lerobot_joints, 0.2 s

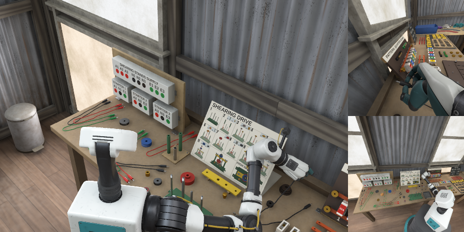R joints 32 47 89 -10 -103 121, 458 -660 213, 52 -43 -74, -62 -78 1, 2, tips 17 34 106, 19 57 108, 7 45 63, -10 43 56, -22 42 51. Torso joints 317. Base. Camera -679 -311 1271, 80 13 -59, 16 -99 0
{"j1.pos": 31.5, "j2.pos": 47.1, "j3.pos": 88.8, "j4.pos": -9.8, "j5.pos": -102.5, "j6.pos": 120.9, "grip.pos": 2, "thumb_x.pos": 17.4, "thumb_y.pos": 34.4, "thumb_z.pos": 105.9, "index_x.pos": 18.8, "index_y.pos": 57.2, "index_z.pos": 107.9, "middle_x.pos": 6.6, "middle_y.pos": 45.3, "middle_z.pos": 62.5, "ring_x.pos": -10.1, "ring_y.pos": 43.2, "ring_z.pos": 55.9, "little_x.pos": -22.0, "little_y.pos": 42.0, "little_z.pos": 51.2, "t1.pos": 316.7, "forward.pos": 0.0, "left.pos": 0.0, "turn_left.pos": 0.0}

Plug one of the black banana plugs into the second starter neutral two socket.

{"j1.pos": 35.1, "j2.pos": 46.9, "j3.pos": 89.4, "j4.pos": -12.9, "j5.pos": -105.2, "j6.pos": 120.0, "grip.pos": 0, "thumb_x.pos": 17.8, "thumb_y.pos": 38.2, "thumb_z.pos": 104.1, "index_x.pos": 19.5, "index_y.pos": 53.1, "index_z.pos": 105.7, "middle_x.pos": 6.6, "middle_y.pos": 44.5, "middle_z.pos": 63.1, "ring_x.pos": -10.2, "ring_y.pos": 43.5, "ring_z.pos": 55.7, "little_x.pos": -21.3, "little_y.pos": 41.1, "little_z.pos": 50.7, "t1.pos": 316.7, "forward.pos": 0.0, "left.pos": -0.1, "turn_left.pos": 0.0}
